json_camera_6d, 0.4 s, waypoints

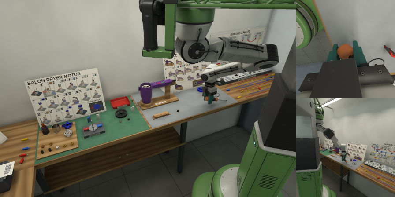R 410 13 1305, 8 82 56, -37 -50 78, 36. Base. Camera 793, -3 -83 -55
{"arm": {"position": [0.410, 0.013, 1.305], "rotation": [-0.927, 0.266, -0.263, -0.366, -0.503, 0.783], "gripper": 0.036}, "base": [0.000, 0.000, 0.000]}

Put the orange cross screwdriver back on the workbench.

{"arm": {"position": [0.403, 0.045, 1.321], "rotation": [-0.931, 0.225, -0.289, -0.365, -0.507, 0.781], "gripper": 0.031}, "base": [0.000, 0.000, 0.000]}
